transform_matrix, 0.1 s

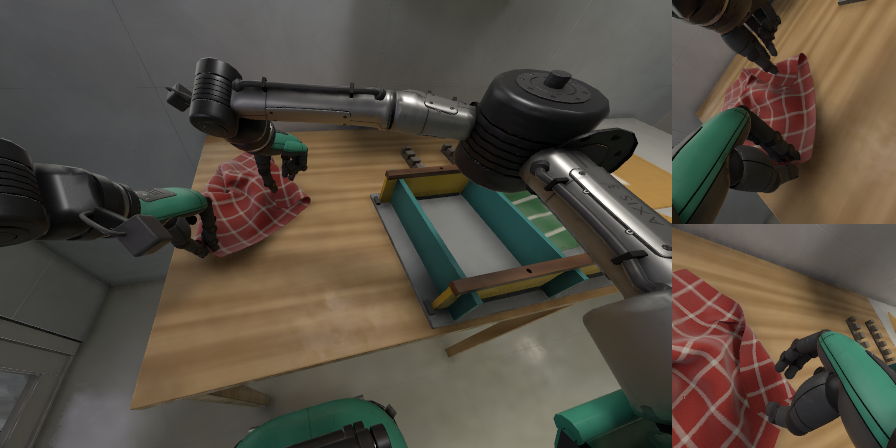R 599 -14 844, 1 0 -100, 76 -65 1, 35, tips 14 22 124, 24 72 125, 7 72 125, -10 41 66, -21 39 59. L 461 119 834, -1 0 -100, -86 51 1, 0, tips 15 -37 126, 25 -51 126, 6 -52 126, -10 -43 56, -22 -42 51. Base. Head -14 33. Camera 211 -21 1152, 62 -20 -76, -23 -97 7
right matrix: 0.646 0.763 0.008 0.599 0.763 -0.646 -0.001 -0.014 0.005 0.007 -1.000 0.844; gripper: 0.035; thumb: 0.014 0.022 0.124; index: 0.024 0.072 0.125; middle: 0.007 0.072 0.125; ring: -0.010 0.041 0.066; little: -0.021 0.039 0.059
left matrix: -0.515 -0.857 -0.009 0.461 -0.857 0.515 0.003 0.119 0.002 0.009 -1.000 0.834; gripper: 0.000; thumb: 0.015 -0.037 0.126; index: 0.025 -0.051 0.126; middle: 0.006 -0.052 0.126; ring: -0.010 -0.043 0.056; little: -0.022 -0.042 0.051
base: 0.000 0.000 0.000
head: -0.240 0.580

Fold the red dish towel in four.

right matrix: 0.646 0.764 0.008 0.600 0.764 -0.646 -0.001 -0.014 0.005 0.007 -1.000 0.841; gripper: 0.036; thumb: 0.015 0.022 0.124; little: -0.022 0.040 0.059
left gripper: 0.001; thumb: 0.017 -0.055 0.120; index: 0.022 -0.043 0.123; middle: 0.006 -0.045 0.123; ring: -0.011 -0.044 0.056; little: -0.021 -0.042 0.051
head: -0.238 0.580
